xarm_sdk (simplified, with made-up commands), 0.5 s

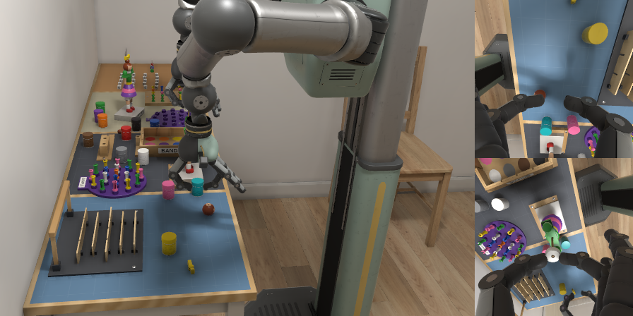R 381 -98 218, -2 4 -100, -97 26 3, 14, tips 0 -18 129, 23 78 145, 0 14 131, -23 79 145. L 379 167 112, 0 0 -100, 100 -3 0, 24, tips 0 22 129, 23 -103 129, 0 -20 130, -23 -100 132. Base. Camera 479 1218 723, -16 -88 -44, -99 16 5
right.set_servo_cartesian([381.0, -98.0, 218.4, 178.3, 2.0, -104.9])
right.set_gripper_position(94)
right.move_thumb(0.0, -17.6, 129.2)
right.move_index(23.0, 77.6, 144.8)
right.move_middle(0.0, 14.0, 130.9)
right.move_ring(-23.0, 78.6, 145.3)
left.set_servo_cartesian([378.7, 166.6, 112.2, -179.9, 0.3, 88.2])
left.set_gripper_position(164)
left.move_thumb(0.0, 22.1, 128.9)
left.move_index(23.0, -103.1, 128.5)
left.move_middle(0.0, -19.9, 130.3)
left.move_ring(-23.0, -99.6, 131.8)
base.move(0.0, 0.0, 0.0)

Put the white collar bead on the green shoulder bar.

right.set_servo_cartesian([380.7, -98.3, 174.1, 178.0, 2.4, -104.6])
right.set_gripper_position(0)
right.move_thumb(0.0, -13.0, 126.9)
right.move_index(23.0, 77.7, 144.7)
right.move_middle(0.0, 7.8, 128.1)
right.move_ring(-23.0, 78.9, 145.0)
left.set_servo_cartesian([378.8, 166.7, 112.1, -179.9, 0.3, 88.2])
left.set_gripper_position(163)
left.move_thumb(0.0, 22.4, 129.0)
left.move_index(23.0, -103.6, 128.9)
left.move_middle(0.0, -19.7, 130.3)
left.move_ring(-23.0, -103.1, 128.3)
base.move(0.0, 0.1, 0.0)
